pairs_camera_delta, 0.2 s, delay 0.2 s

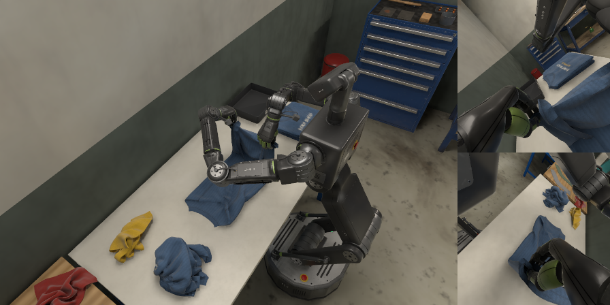R 204 -37 1488, 20 50 84, -59 75 -30, 4, tips 16 40 122, 21 58 124, 4 60 125, -12 56 122, -28 58 109. L 16 -146 1575, 21 51 84, -56 76 -32, 2, tips 16 -41 123, 21 -59 125, 4 -58 124, -12 -54 122, -28 -56 109. Base. Camera 1294, -6 -68 -73

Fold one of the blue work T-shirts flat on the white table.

R: position x=-1 y=+1 z=-1 rotation rx=+0.1 ry=+0.1 rz=+0.0 grip=-4 thumb thumb_x=+0 thumb_y=+5 thumb_z=-2 index index_x=+0 index_y=-3 index_z=-1 middle middle_x=+0 middle_y=-2 middle_z=-1 ring ring_x=+0 ring_y=+0 ring_z=+0 little little_x=+0 little_y=+0 little_z=+0 | L: position x=-1 y=+1 z=-1 rotation rx=+0.1 ry=+0.0 rz=+0.0 grip=-2 thumb thumb_x=+0 thumb_y=-6 thumb_z=-2 index index_x=+0 index_y=+4 index_z=-2 middle middle_x=+0 middle_y=+2 middle_z=-1 ring ring_x=+0 ring_y=+0 ring_z=+0 little little_x=+0 little_y=-1 little_z=+0 | base forward=+0 left=+62 turn_left=+0.0
